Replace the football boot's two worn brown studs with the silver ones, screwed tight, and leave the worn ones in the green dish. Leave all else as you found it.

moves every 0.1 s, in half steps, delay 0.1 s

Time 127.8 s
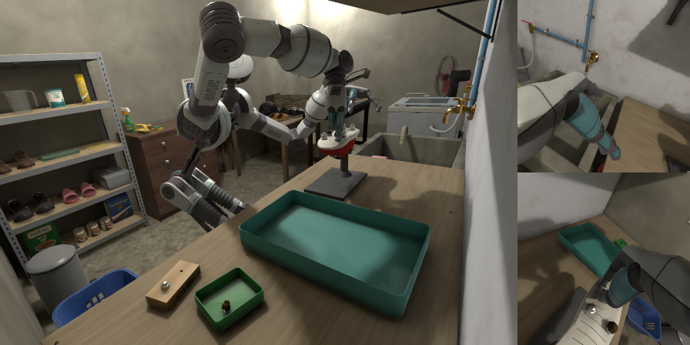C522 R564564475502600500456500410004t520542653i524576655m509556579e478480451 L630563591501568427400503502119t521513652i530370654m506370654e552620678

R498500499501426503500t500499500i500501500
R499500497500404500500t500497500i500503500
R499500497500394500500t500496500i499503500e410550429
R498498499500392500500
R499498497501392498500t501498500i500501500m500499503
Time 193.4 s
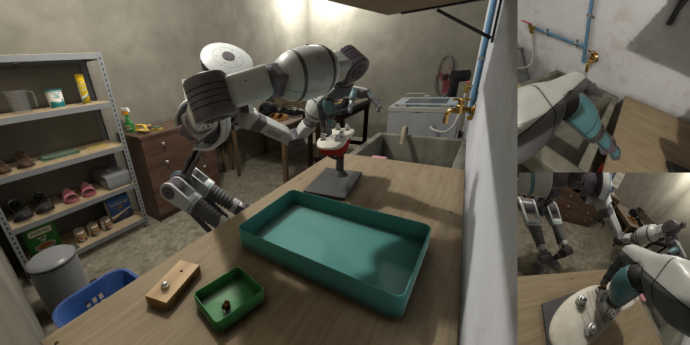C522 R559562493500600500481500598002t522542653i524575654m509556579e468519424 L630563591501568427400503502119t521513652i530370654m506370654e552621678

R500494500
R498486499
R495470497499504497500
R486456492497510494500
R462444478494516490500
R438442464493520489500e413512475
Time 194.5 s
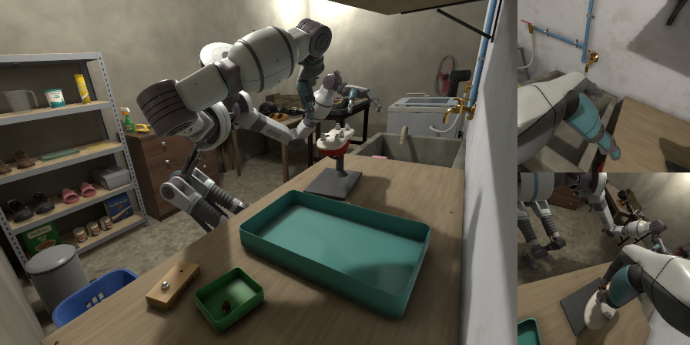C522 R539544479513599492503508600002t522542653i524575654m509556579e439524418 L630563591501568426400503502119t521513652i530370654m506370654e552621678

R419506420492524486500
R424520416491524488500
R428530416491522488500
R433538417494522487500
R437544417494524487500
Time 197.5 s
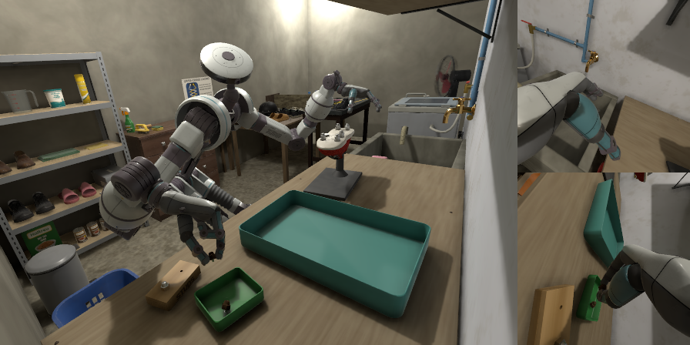C522 R465601374531570435590500543002t522542653i524574654m509556579e366625462 L630563591501568427400503502119t521513652i530370654m506370654e552621678

R513504473
R529510447
R539522430
R536534435
R523540458
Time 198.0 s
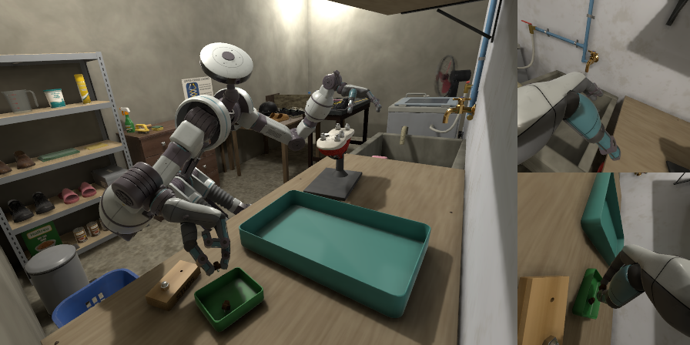C522 R470604364531570435590500543002t521542653i524574654m509556579e371622455 L630563591501568427400503502119t521513652i530370654m506370654e552621678

R508540482t501506499i501495499
R500524496t500502500i500498500
R500510500t500499500i500500499
Ri500500499
Rt500499500i500501500
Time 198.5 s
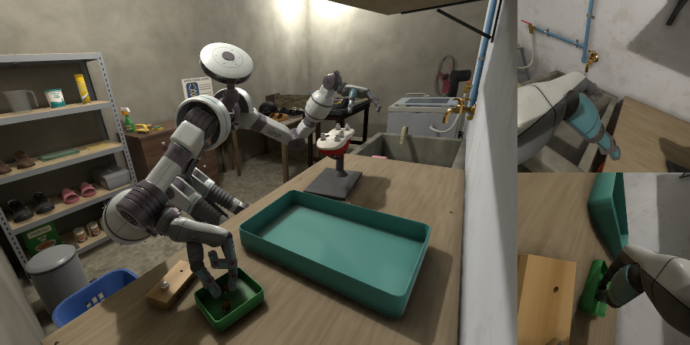C522 R472611360531570435590500543004t521542653i524575654m509556579e372623456 L630563591501568427400503502119t521513652i530370654m506370654e552621678

Ri500501500
Rt500498499i499503500
Ri500502500
Rt501497500m500500502
Rm500501505
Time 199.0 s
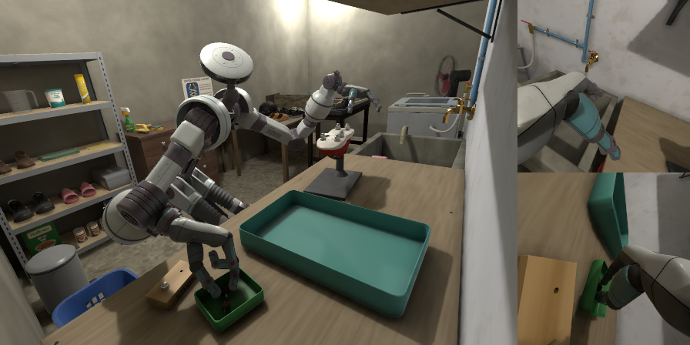C522 R472611360531570435590500543007t521539653i523578654m509556579e372623456 L630563591501568427400503502119t521513652i530370654m506370654e552621678

Rt500498501m500500506
Ri500501500m500499509
Rt500499500m500499505
Ri499501501m500500503
Rm500500503
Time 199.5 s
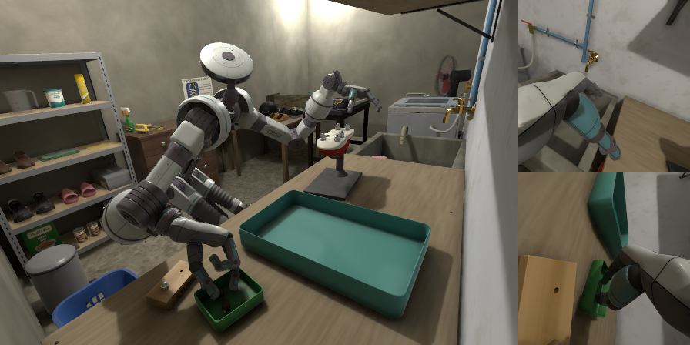C522 R472611360531570435590500543010t521537653i524579654m509555588e372623456 L630563591501568427400503502119t521513652i530370654m506370654e552621678

hold
hold
R500492500505508499500m500500502
R500482500509516496500
R500472500513522494500
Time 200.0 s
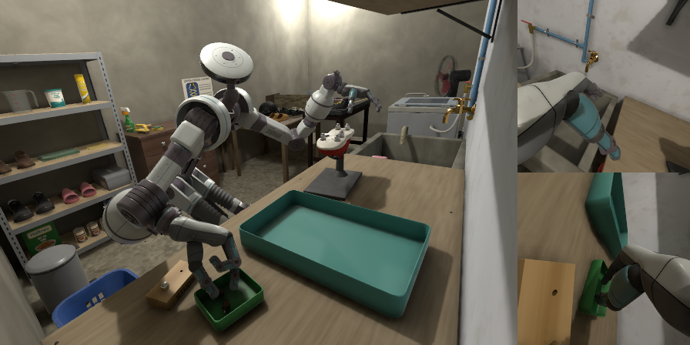C522 R472610360529571436592498539011t521536653i523580655m509555592e372623456 L630563591501568427400503502119t521513652i530370654m506370654e552621678

R498468499516526493500m500500501
R494464499518530492500
R488466500518532492500t500499500i500501500
R481470501518532492500
R477476500518530492500
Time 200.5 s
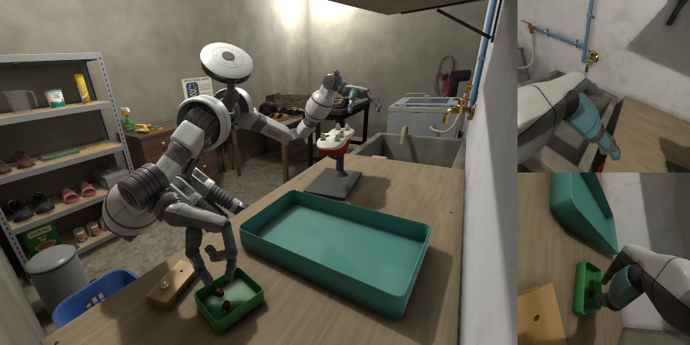C522 R470602360518579441598488514011t521536653i523580655m509555593e372621453 L630563591501568427400503502119t521513652i530370654m506370654e552621678

R472480500518530492500
R468486500520530493500
R468490500520530493500
R466494499518532492500
R467496501517532494500
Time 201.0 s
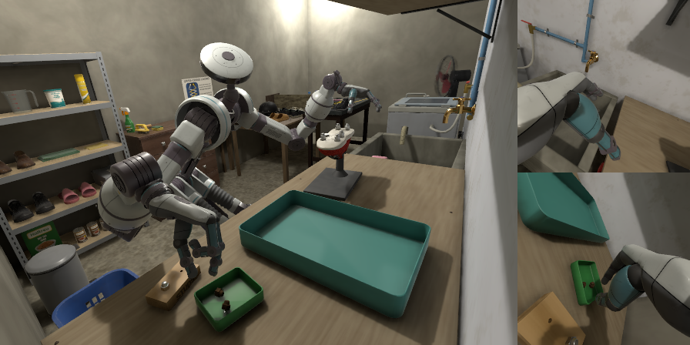C522 R462598360509588452597482485012t521535653i523581655m509555593e372620453 L630563591501568426400503502119t521513652i530370654m506370654e552621678

R467496501517530494500
R466492499518530492500
R466494499518530492500
R466496499518530492500
R466496499519532495500
